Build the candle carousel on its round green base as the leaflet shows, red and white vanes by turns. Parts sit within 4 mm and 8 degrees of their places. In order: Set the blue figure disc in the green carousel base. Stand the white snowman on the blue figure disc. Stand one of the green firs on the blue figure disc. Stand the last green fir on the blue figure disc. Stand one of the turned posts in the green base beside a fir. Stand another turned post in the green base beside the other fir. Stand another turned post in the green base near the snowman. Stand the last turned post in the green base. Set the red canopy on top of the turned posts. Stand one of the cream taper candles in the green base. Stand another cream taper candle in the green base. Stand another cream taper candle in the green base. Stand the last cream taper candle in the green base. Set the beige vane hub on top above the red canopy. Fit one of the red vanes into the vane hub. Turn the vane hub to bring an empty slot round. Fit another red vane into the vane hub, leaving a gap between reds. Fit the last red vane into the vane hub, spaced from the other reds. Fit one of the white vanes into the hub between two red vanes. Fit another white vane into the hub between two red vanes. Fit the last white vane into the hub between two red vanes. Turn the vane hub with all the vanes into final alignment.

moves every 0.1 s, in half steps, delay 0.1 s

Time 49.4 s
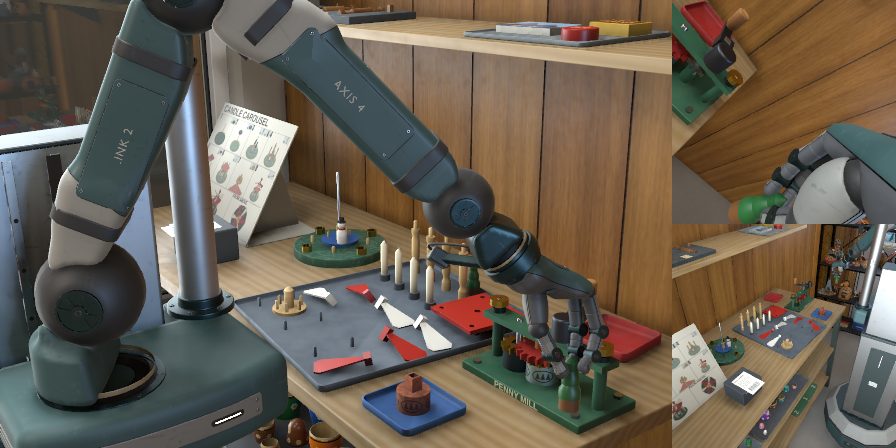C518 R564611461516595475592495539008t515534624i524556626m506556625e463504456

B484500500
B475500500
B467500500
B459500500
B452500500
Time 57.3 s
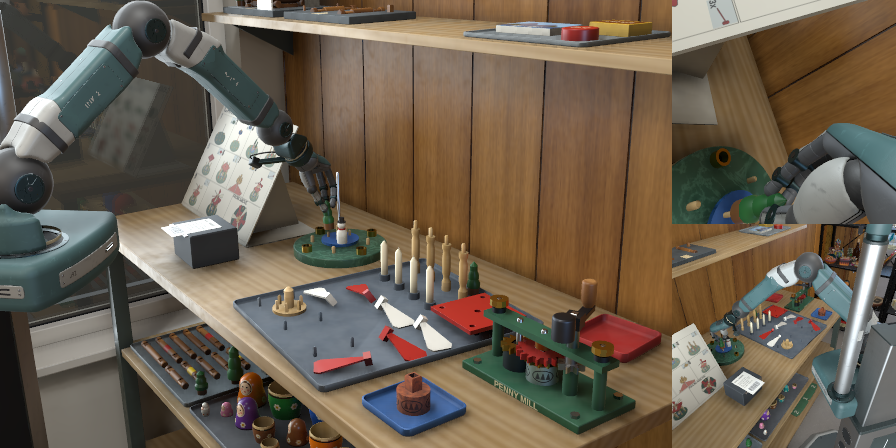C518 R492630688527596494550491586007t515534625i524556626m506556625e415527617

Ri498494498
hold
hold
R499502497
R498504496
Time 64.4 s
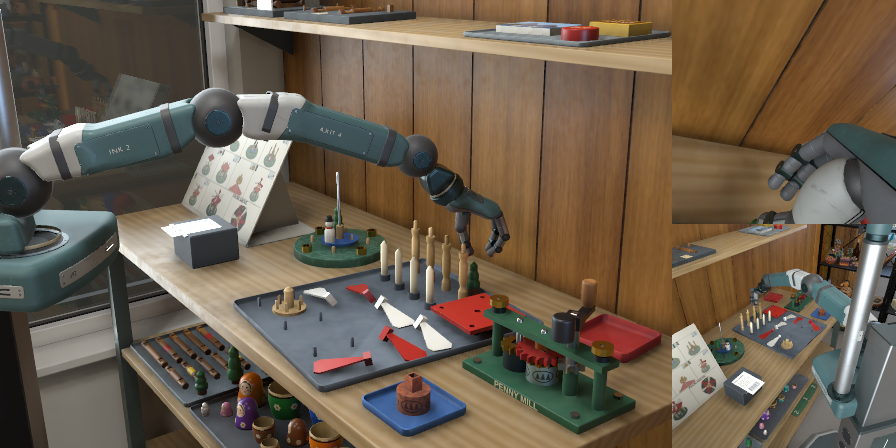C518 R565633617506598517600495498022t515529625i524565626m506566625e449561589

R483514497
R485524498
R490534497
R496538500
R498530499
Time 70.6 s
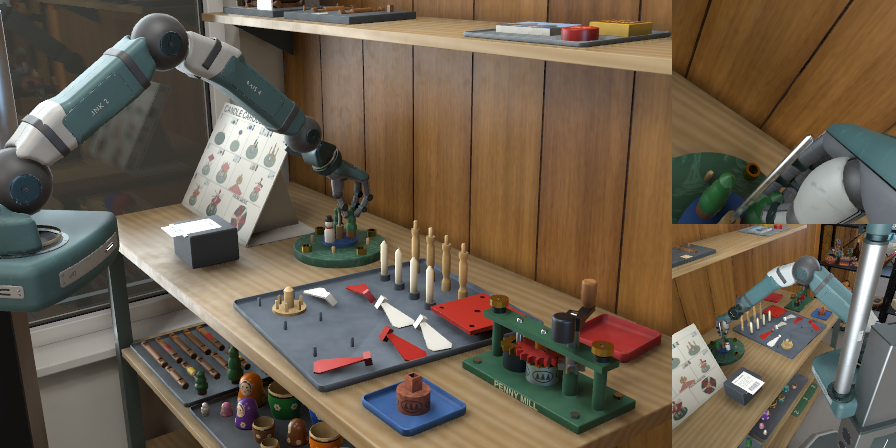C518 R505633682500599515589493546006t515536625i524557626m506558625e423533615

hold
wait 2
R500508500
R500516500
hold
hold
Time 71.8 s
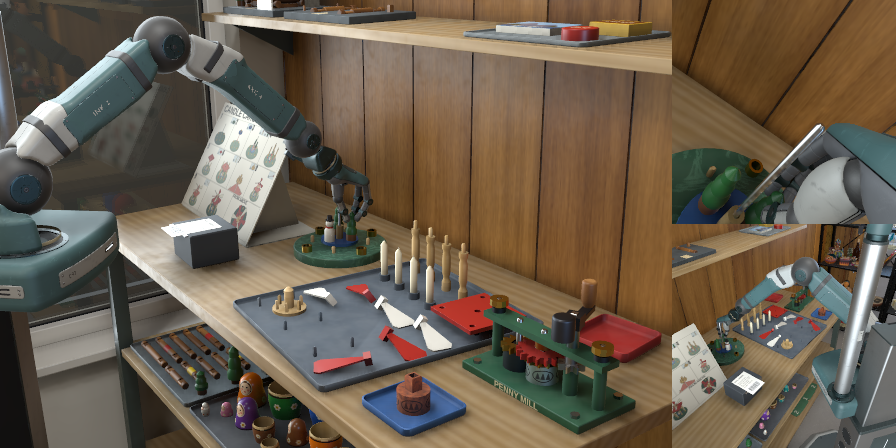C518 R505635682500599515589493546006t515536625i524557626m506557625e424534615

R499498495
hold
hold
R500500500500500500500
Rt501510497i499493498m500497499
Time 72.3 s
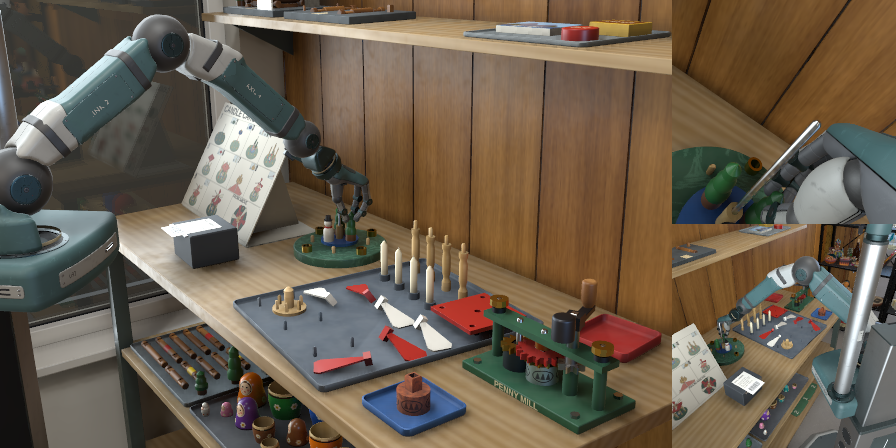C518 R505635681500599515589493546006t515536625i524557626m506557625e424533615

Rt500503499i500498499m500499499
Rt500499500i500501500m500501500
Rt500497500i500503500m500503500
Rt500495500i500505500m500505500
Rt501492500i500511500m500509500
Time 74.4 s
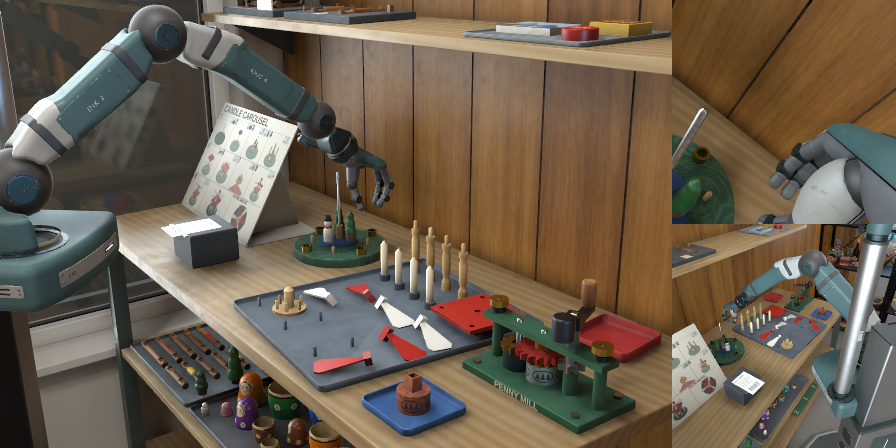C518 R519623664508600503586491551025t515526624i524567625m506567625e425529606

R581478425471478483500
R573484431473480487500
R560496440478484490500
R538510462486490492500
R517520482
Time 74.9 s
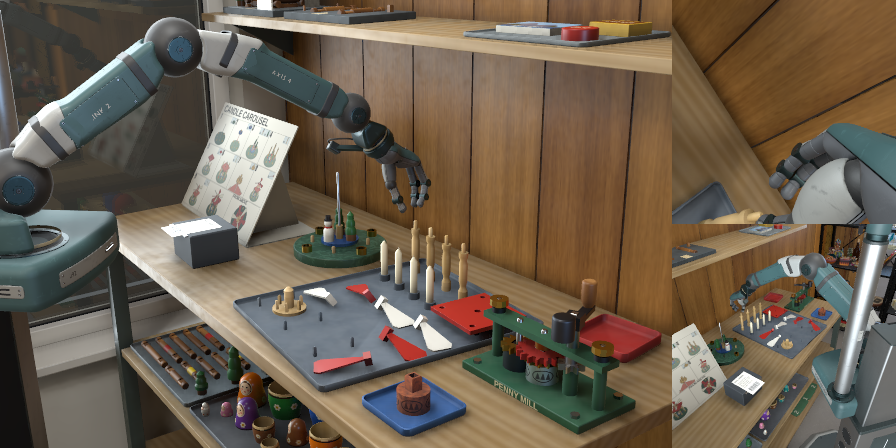C518 R536620648520597485575495565025t515527624i524567625m506567625e432535602

R504516493
hold
hold
hold
R502510501
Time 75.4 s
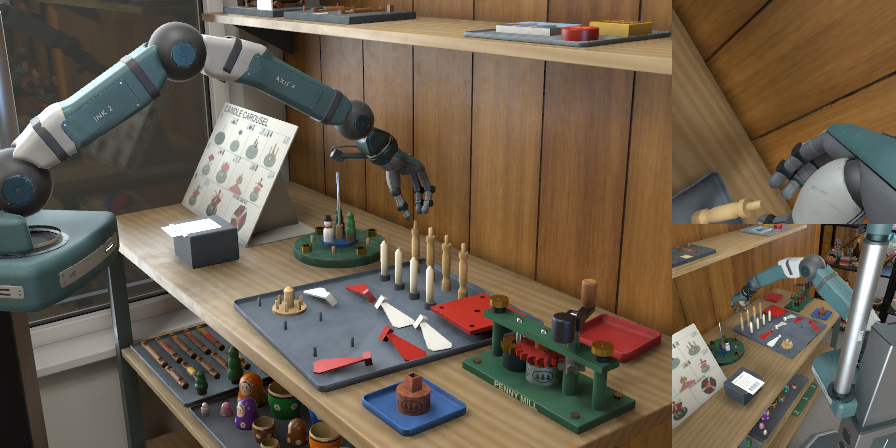C518 R537622647521597484575495566025t515527624i524567625m506567625e433535602

R502520501
R502534501
R500540500
R500536500
R500526500
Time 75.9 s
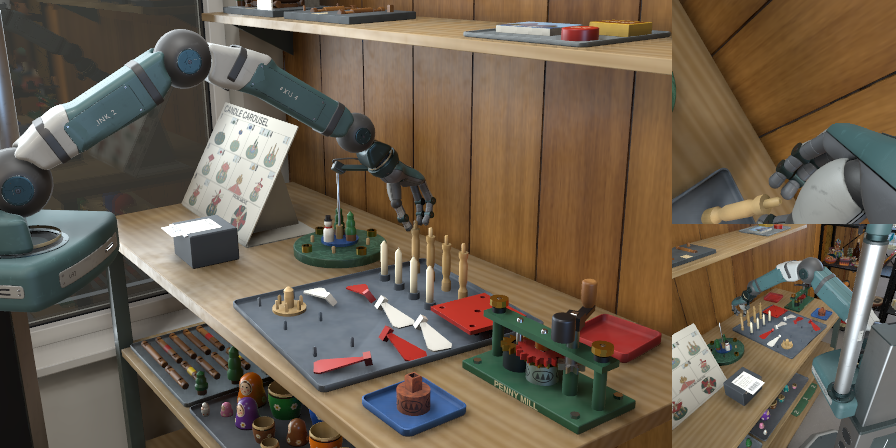C518 R537630647521597484575495566025t515527624i524567625m506567625e435539603

R500516500
hold
hold
Rt500505500i500495500m500496500
hold
Ri500495500m500496500
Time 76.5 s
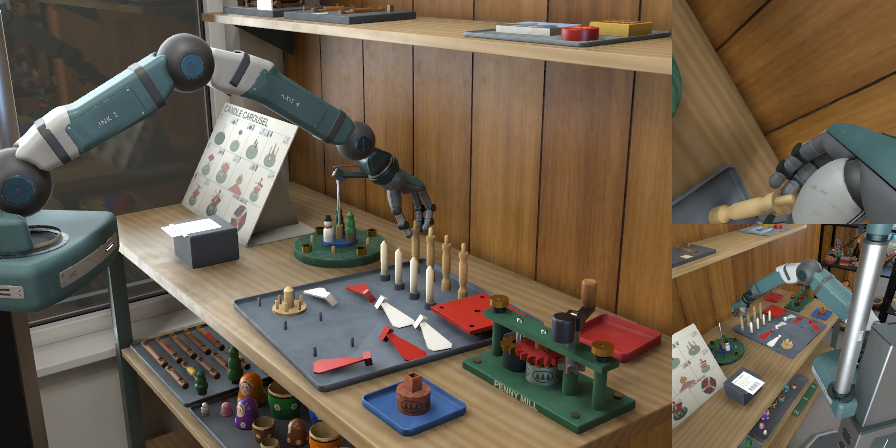C518 R537632647521597484575495566021t515529624i524565625m506565625e436540603

Rt500504500i500495500m500496500
Rt500504500i500495500m500496500
Ri500494500m500496500
Rt500499500i500500499m500496500
Rm500498500
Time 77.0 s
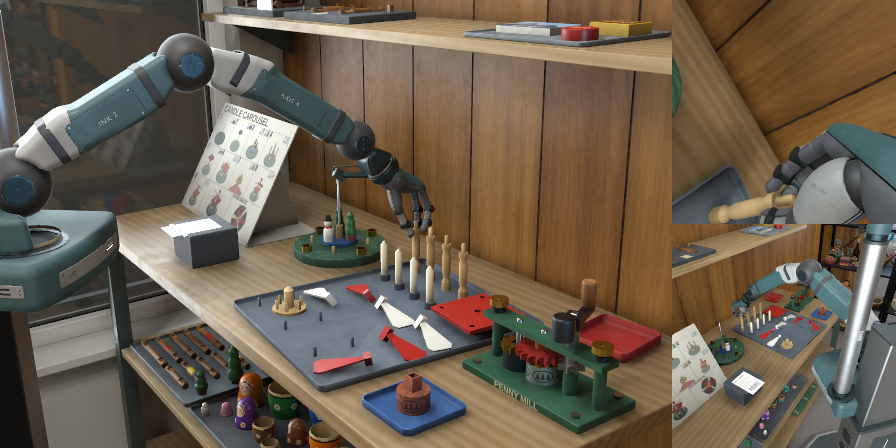C518 R537632647521597484575494566012t515532625i525559626m506560625e436540603

Rt501506499i499496499
Rt501512497i499493499m500498499
Rt501509498i499494499m500499499
Rt501509497m500498498
Rm500497498
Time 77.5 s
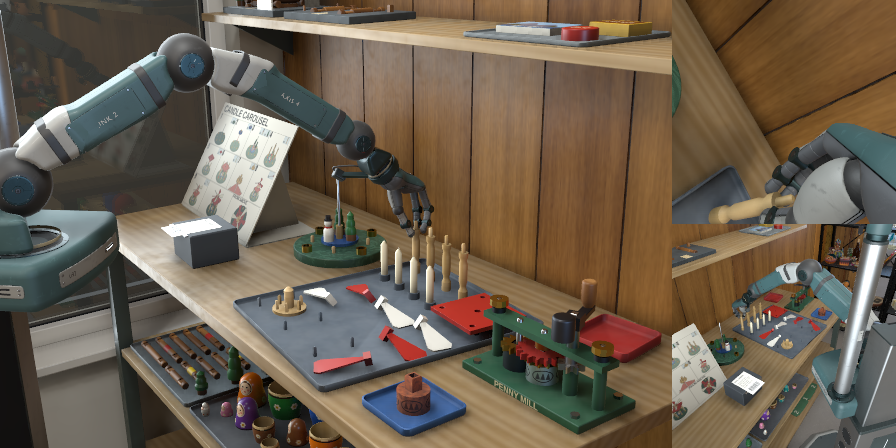C518 R537632647521597484575494566011t515533625i524558626m506559625e436540603

Ri499494498
Rt501509498
R498496499
R498482499i498494498
R499466502500498500500t502510497
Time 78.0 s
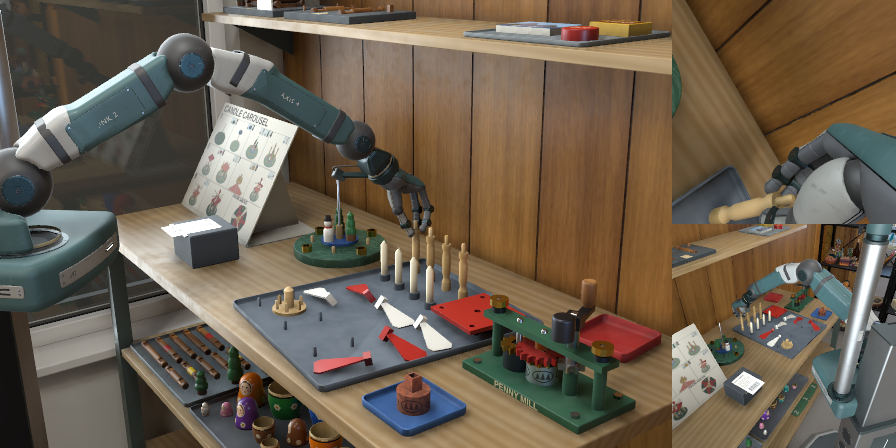C518 R537632647521597484575495566011t515533624i525558626m507559625e435539603

R490454517500496500500
R475450539500492500500
R454454566500488500500
R439460589501486503500
R432466601501484503500
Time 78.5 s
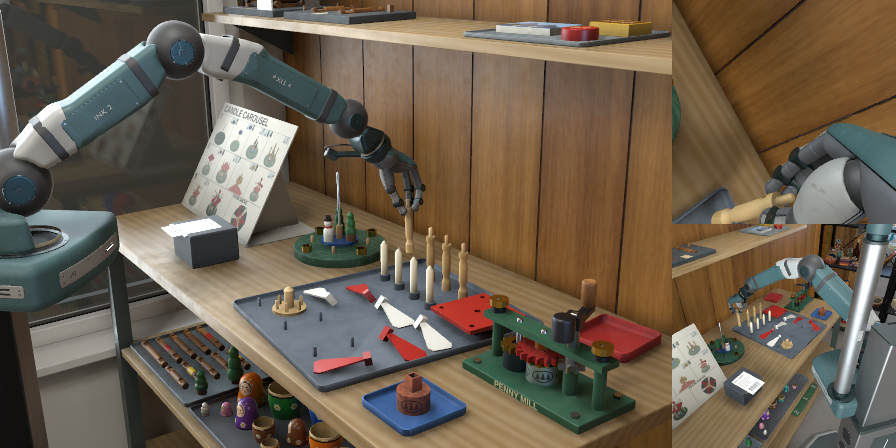C518 R530620657522596486571494570011t515533624i524558626m506559625e429533606

R432466604501482503500
R430468603501482503500
R429468605502482501500
R428478606502482501500
R431494603502484501500
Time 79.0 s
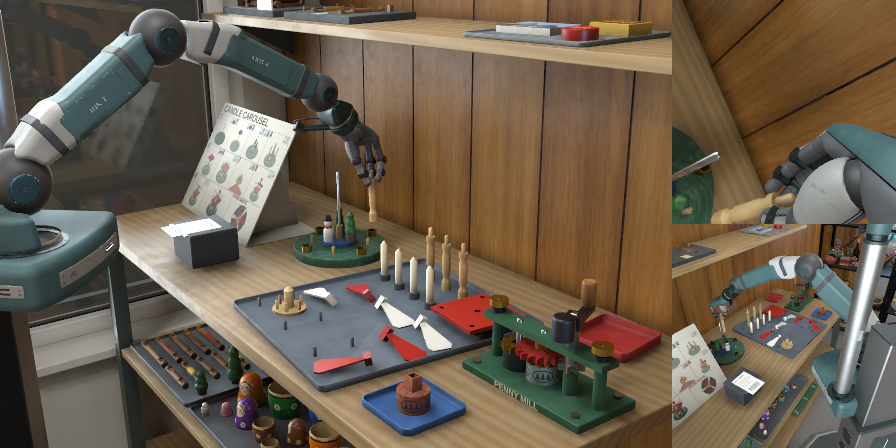C518 R513612684522597490559495581011t515533624i524558626m506559625e421530615

R443524585501486503500
R457548561501490503500
R477554535
R490546513
R496526502i499492497
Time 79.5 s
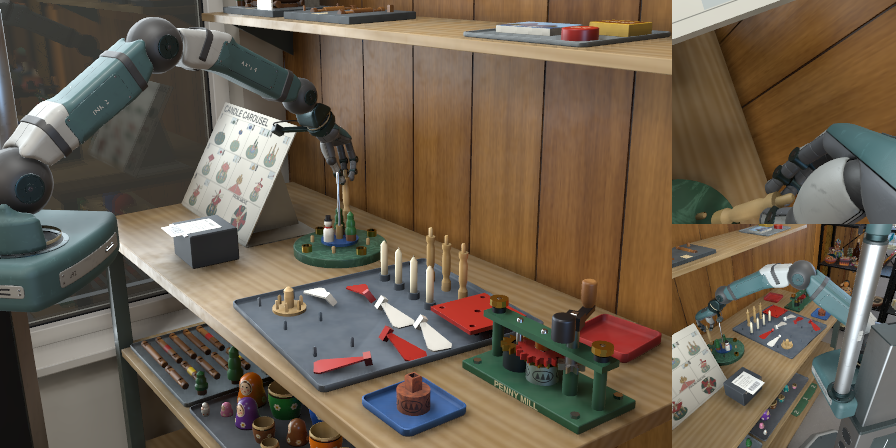C518 R502620700522597492551496586011t515533624i524558626m506559625e420536622

Rt502510497
Rt502511497
Ri498493498
hold
hold
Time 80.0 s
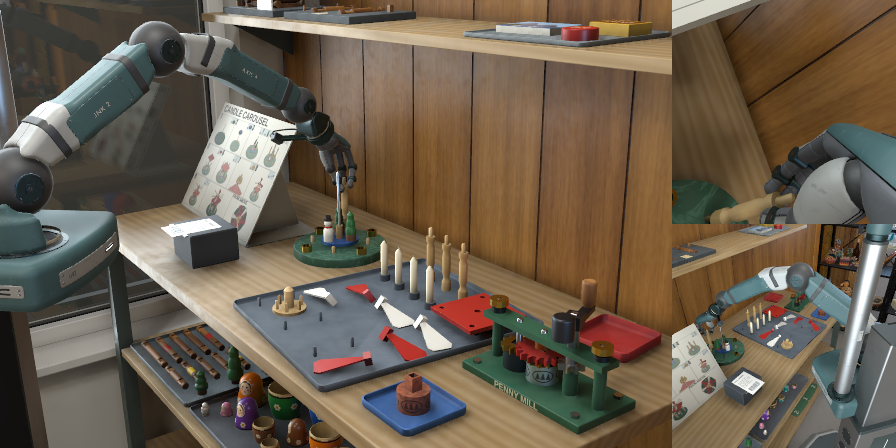C518 R502623700522597492551495586010t515533624i525558626m507559625e420536623

Ri498492497
hold
hold
R501498498503502499500
R501500498504504500500
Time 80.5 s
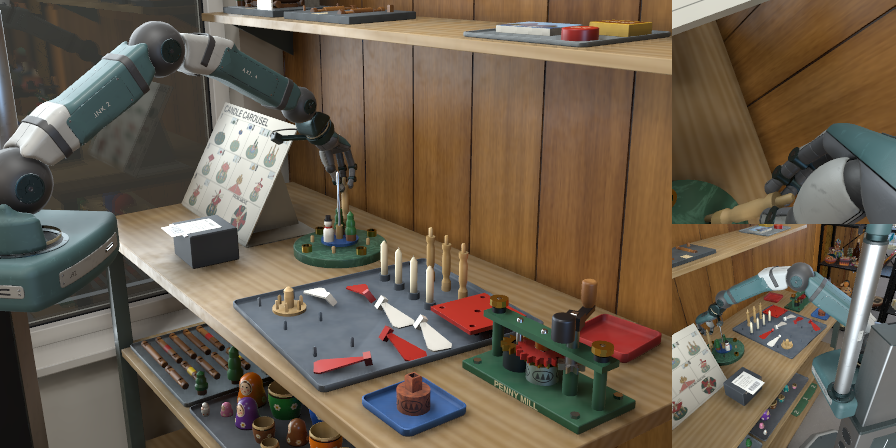C518 R502623700522597492552495586010t515533624i524558626m507559625e420536622

R500500500506506501500
R500502500505506503500
hold
Rt503512497i498492497
hold
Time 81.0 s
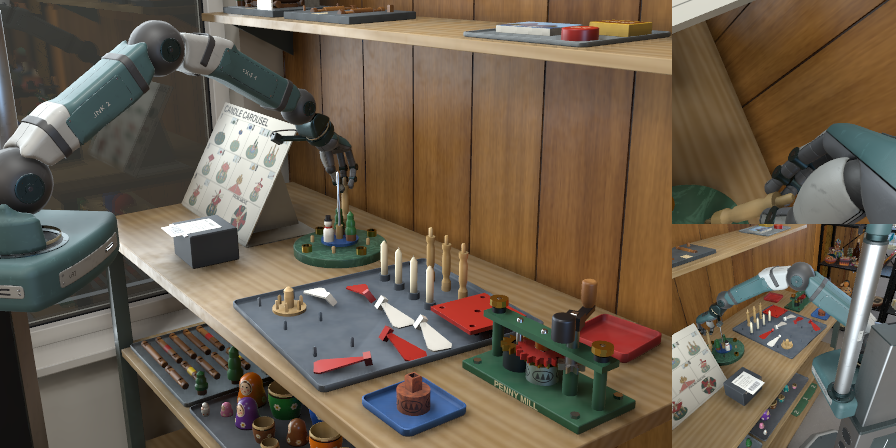C518 R502623701520598495555493583010t515533624i524558626m507559625e420536622

hold
R500500500
R500502500
R500506500
R500510500
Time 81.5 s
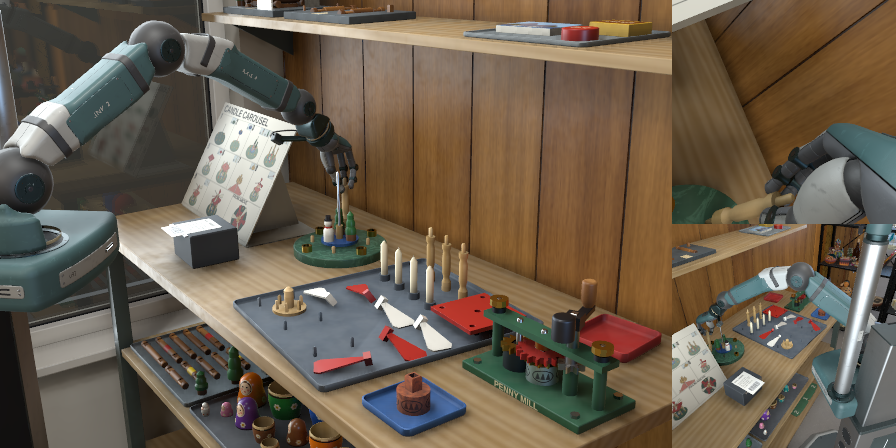C518 R502623701520598495555493583010t515533625i524558626m507559625e420536622

R500512500
R500512500
R500508500
hold
hold
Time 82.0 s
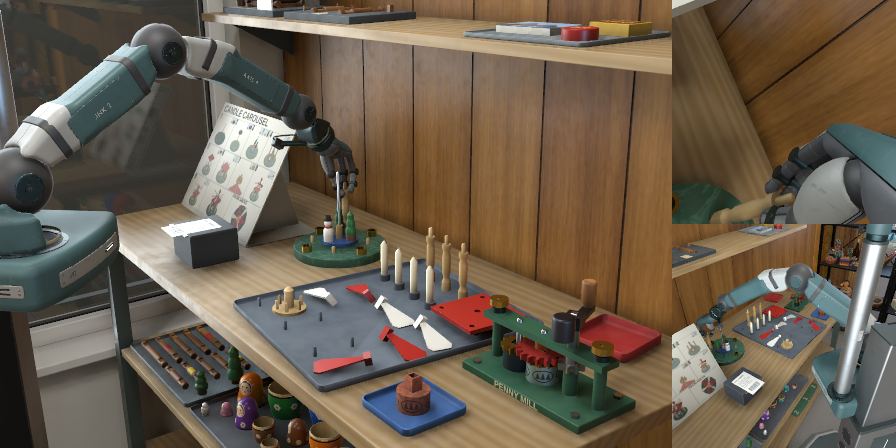C518 R502626701520598495555493583010t515533625i524558626m507559625e420537623

hold
R498512499
R500520500498498499500
R500516500
hold
R498502499
hold
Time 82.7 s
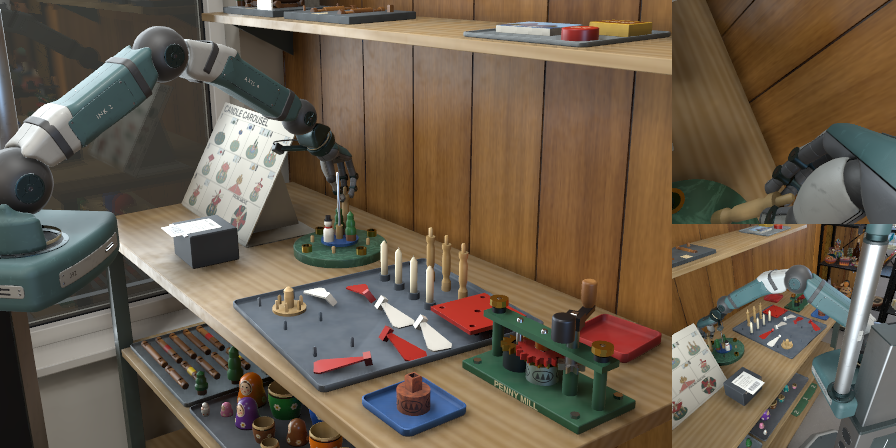C518 R502628701521598495554493584010t515533625i524558626m507559625e421539623

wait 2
R500500500t502506499i499495499m500499500
Rt500499500i500499500m500499500
R500498500t500498500i500502500m500502500
R503496499t500496500i500504500m500504500
R511488493500502500500t500495500i500509500m500508500
R522480485500504500500i499507499
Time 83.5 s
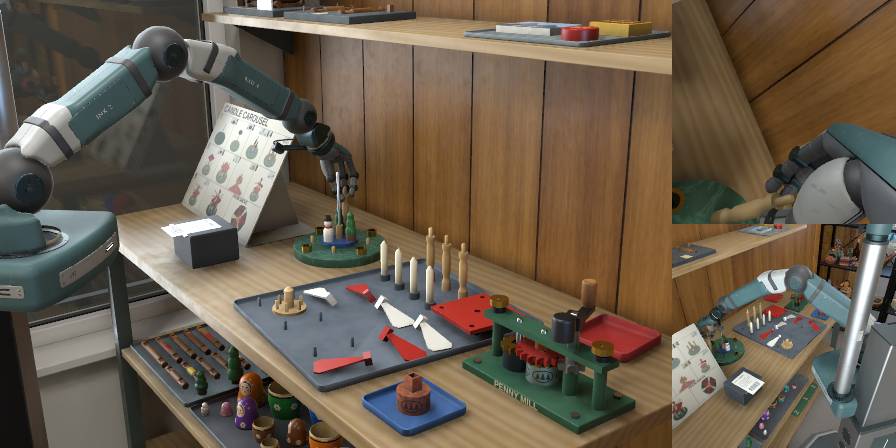C518 R503627700521598494555493584019t515529625i525563626m507563625e421538623

R531466479500506500500m500503500
R534454474500506500500i499502500m500501501
R533450464500508500500
R533454452500508500500
R543470426498510499500i500499500
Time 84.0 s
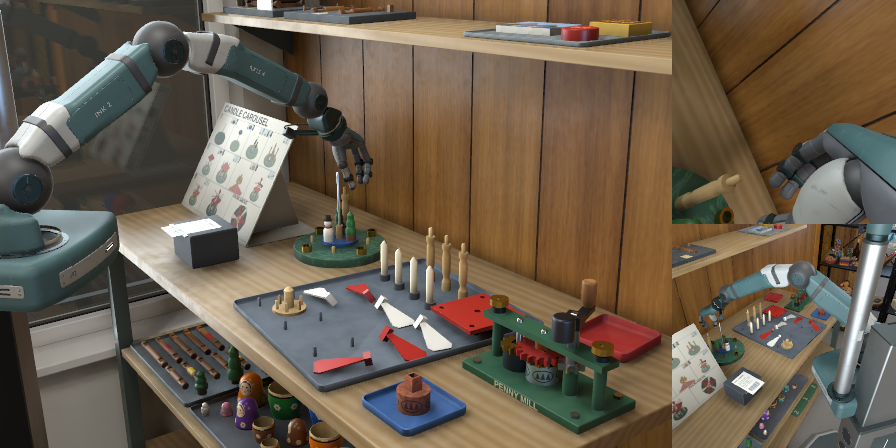C518 R511617692520598493560493580026t514527625i524568626m507567626e422535618

R555486402497514498500
R562498390497516498500
R563504388497516498500
R564508387497516498500
R565506385497516498500
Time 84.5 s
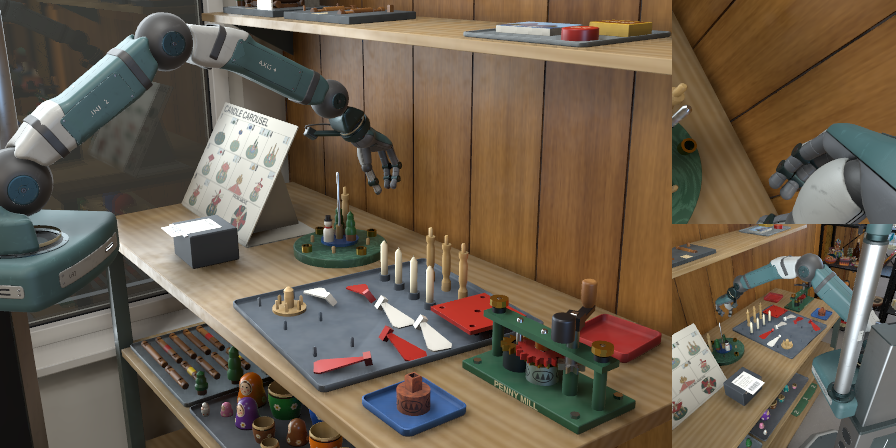C518 R526616665520597488570494572026t514526625i524567625m507567626e427532608

R564506387497516498500
R563508388497516498500
R558512397497514498500
R550516411498512499500
R533522440498508499500
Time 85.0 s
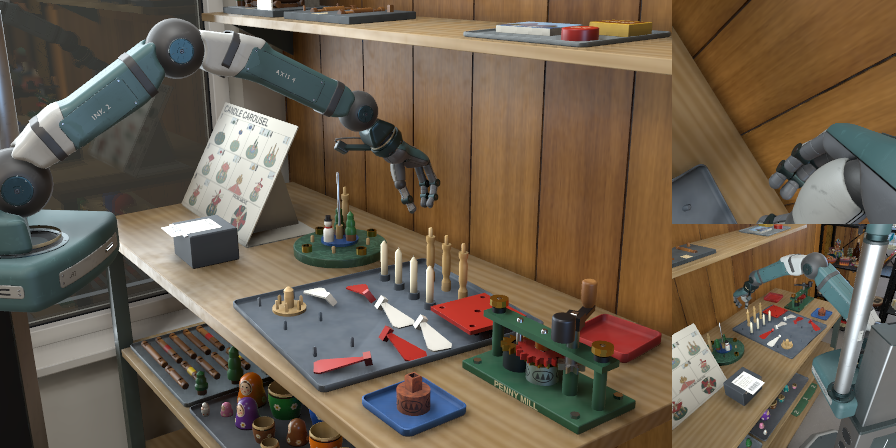C518 R541619639520597483578495562026t514526625i524567625m507567626e434535598

R517526471
R506518490
hold
hold
hold
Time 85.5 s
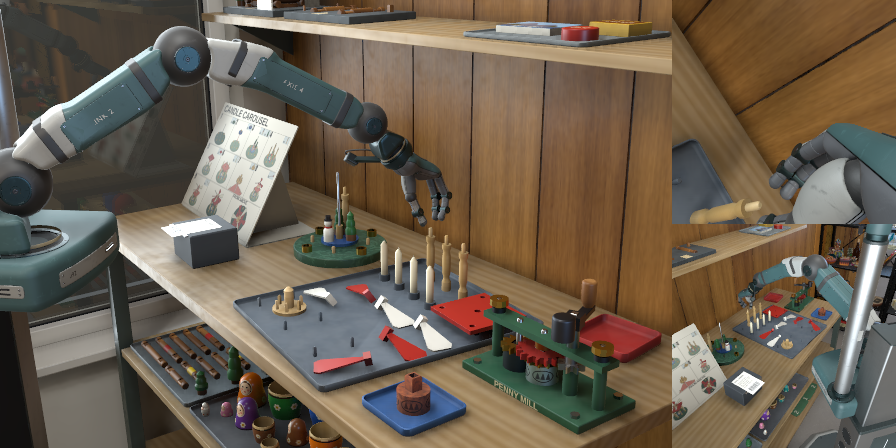C518 R543622635520596482579495561026t514526625i524567625m507567626e436537597

R500510500
R499522502
R499536502
R500540500
R500536500
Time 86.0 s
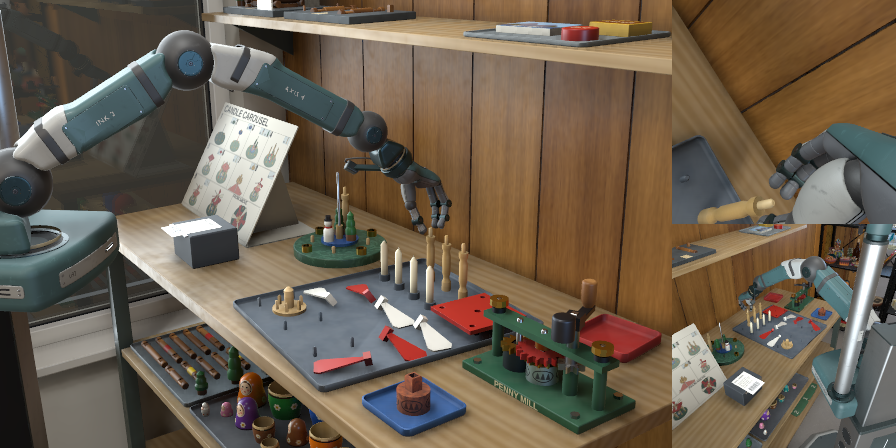C518 R543628635520596482579495561026t514526625i524567625m507567626e437540598

R498528499
R500516500
hold
hold
Rt501507500i500495500m500494500
hold
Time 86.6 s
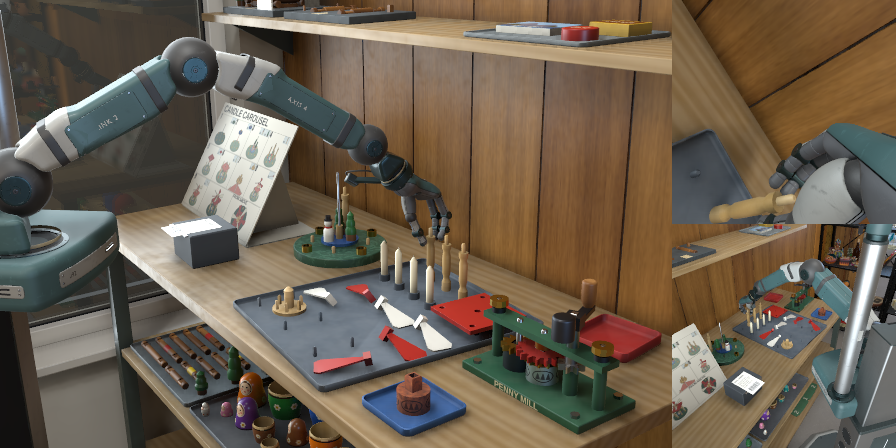C518 R543632635520596482579495561025t514527625i524567625m507567626e438542598

Ri500495500m500493500
Rt500506499i500494499m500493499
Rt500504500i500494500m500493500
Rt500503499i500499500m500498499
Rt501508497i500499499m500498498
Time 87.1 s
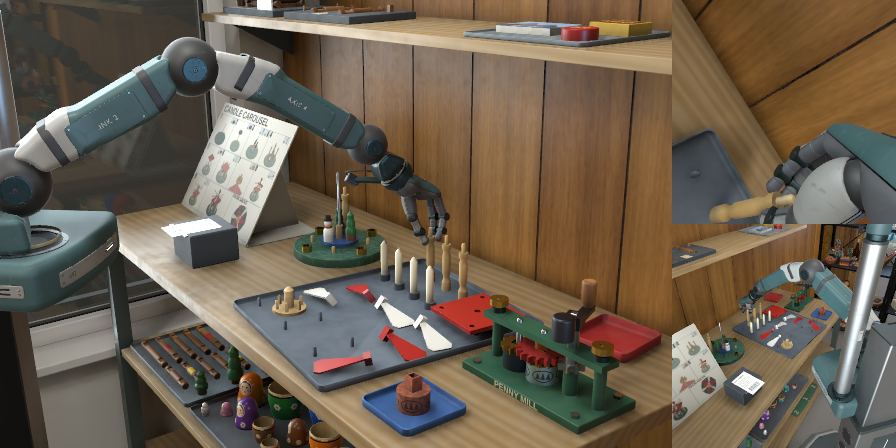C518 R543632635520596482579495561012t515532625i524559626m507558627e438541598

Rt501513496i499497498m499496497
Rt501514496i499495498m499494497
Rt501512496
Ri499494498m500493497
hold
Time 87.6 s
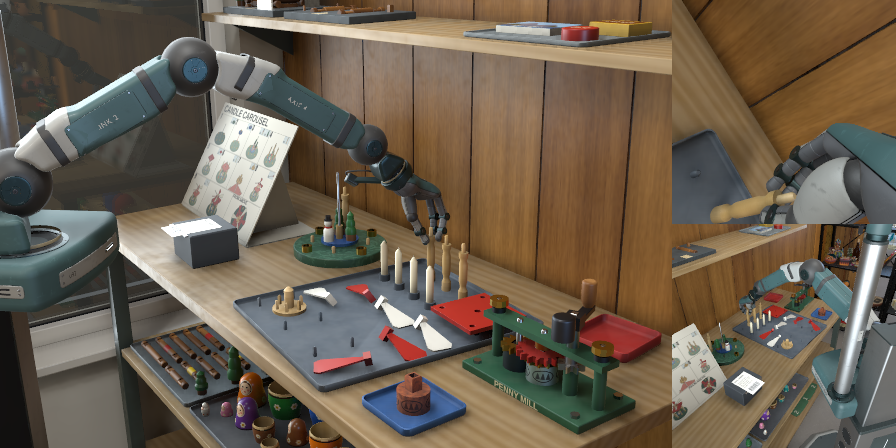C518 R543632635520596482579495561010t516535624i524561625m506559626e438542598

hold
R498482499
R496466502
R487454518500498500500
R475456539502494501500
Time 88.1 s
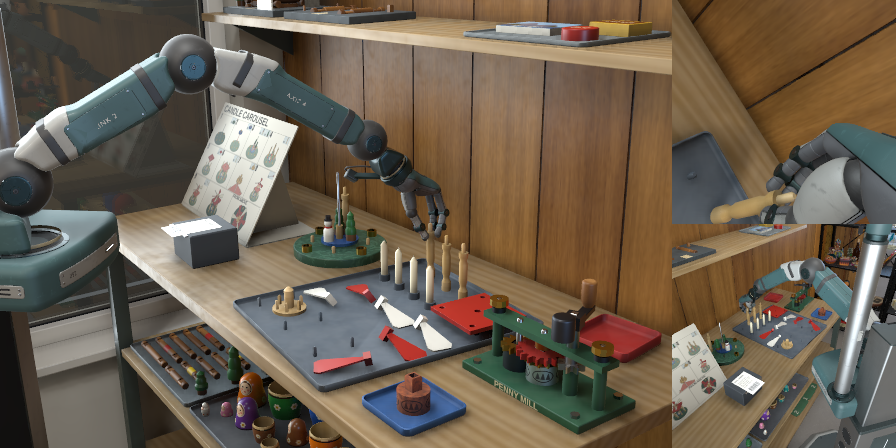C518 R543628636520596482579495561010t516535624i524560625m507559626e436538598

R457466570502490501500
R441476593502486501500
R431482606502484501500
R430484607503484502500
R430484607503484502500
